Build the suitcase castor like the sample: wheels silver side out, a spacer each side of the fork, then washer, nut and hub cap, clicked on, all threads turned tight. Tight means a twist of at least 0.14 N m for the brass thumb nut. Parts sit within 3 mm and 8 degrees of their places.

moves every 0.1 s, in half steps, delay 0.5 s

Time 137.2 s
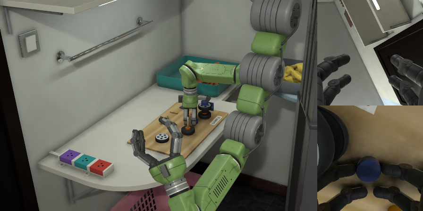C526 R527731673500600500486500401033t519474631i518523631m482511631r482489631e596655640 L490636492465427558411545502061t519539647i518461647m482461647r482539647e556650511

Rt500508498i500490496m500490495r500510495
R502498501t500514494i500480490m500483489r500517489
R499488502500498500500t500517490i500474485m500478483r500522483
R496480505500494500500
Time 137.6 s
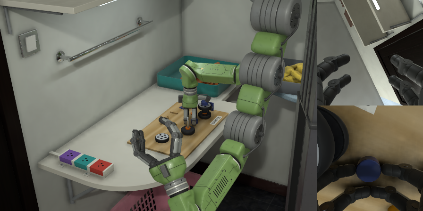C526 R527731673500600500486500401031t519475630i518522630m482506631r482493631e596655640 L490636492465427558411545502061t519539647i518461647m482461647r482539647e556650511

R488480508500484500500t499518490i500473485m500477483r500523483
R480488509500474500500r500523484
R476496511500468500500
R476500511500468500500
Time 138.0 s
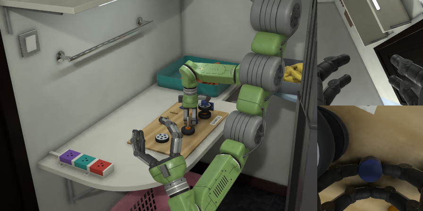C526 R527731673500600500486500401026t519480631i518522630m482505630r482495629e596655640 L490636492465427558411545502061t519539647i518461647m482461647r482539647e556650511

R481506511500472500500
R487510507500478500500
R493514505500486500500
R499514502
